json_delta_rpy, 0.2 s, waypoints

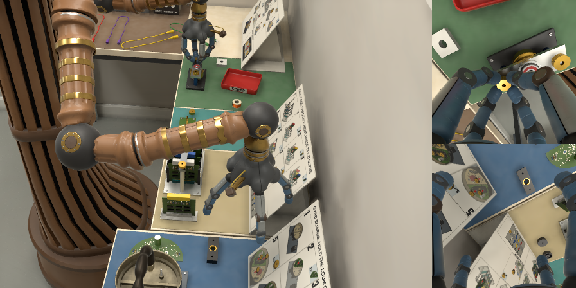R 445 -680 1013, 0 0 -100, 0 100 0, 195, tips 0 -110 179, 109 0 179, 0 109 179, -109 0 179. L 484 234 882, 0 0 -100, 9 -100 0, 19, tips 0 19 178, 19 -1 178, -1 -19 179, -19 2 179. Base. Camera 143 -1465 1973, 19 72 -67, 98 -21 5

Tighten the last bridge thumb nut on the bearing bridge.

{"right": {"position": {"x": 0.1, "y": 0.3, "z": 0.2}, "rotation": {"roll": -0.1, "pitch": 0.0, "yaw": 0.0}}, "left": {"position": {"x": 0.2, "y": 0.5, "z": 0.4}, "rotation": {"roll": -0.2, "pitch": -0.2, "yaw": -27.2}, "grip": 0.02, "thumb": {"thumb_x": 0.0, "thumb_y": -6.9, "thumb_z": -2.9}, "index": {"index_x": -9.5, "index_y": 1.6, "index_z": -5.5}, "middle": {"middle_x": 1.6, "middle_y": 12.6, "middle_z": -6.5}, "ring": {"ring_x": 10.5, "ring_y": -2.5, "ring_z": -5.5}}, "base": {"forward": 0.1, "left": -0.2, "turn_left": 0.0}}
